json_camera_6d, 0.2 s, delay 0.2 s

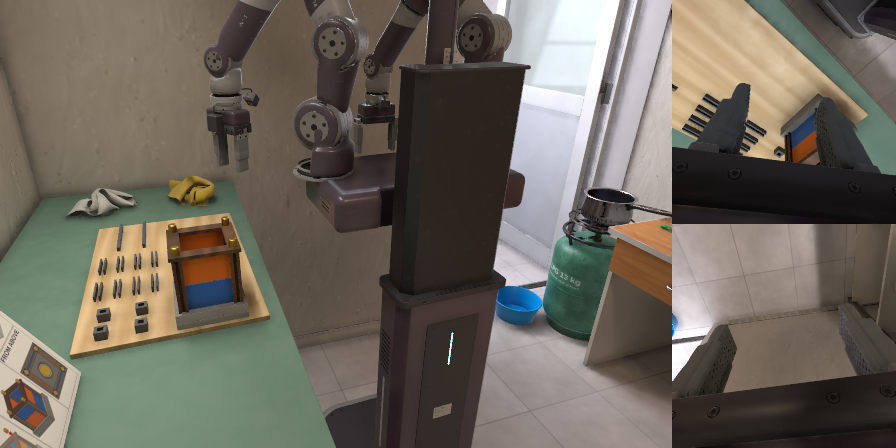R 113 -222 1348, 0 91 41, -94 14 -31, 94. L -237 -140 1068, 0 92 40, 77 26 -59, 60. Base. Camera 563, 1 -91 -41
{"right": {"position": [0.113, -0.222, 1.348], "rotation": [0.341, 0.386, -0.857, -0.940, 0.137, -0.312], "gripper": 0.094}, "left": {"position": [-0.237, -0.140, 1.068], "rotation": [0.643, -0.305, 0.702, 0.766, 0.259, -0.589], "gripper": 0.060}, "base": [0.000, 0.000, 0.000]}

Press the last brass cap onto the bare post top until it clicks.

{"right": {"position": [0.113, -0.222, 1.348], "rotation": [0.341, 0.386, -0.857, -0.940, 0.136, -0.313], "gripper": 0.094}, "left": {"position": [-0.237, -0.139, 1.070], "rotation": [0.644, -0.311, 0.699, 0.765, 0.266, -0.586], "gripper": 0.060}, "base": [0.000, 0.000, 0.000]}
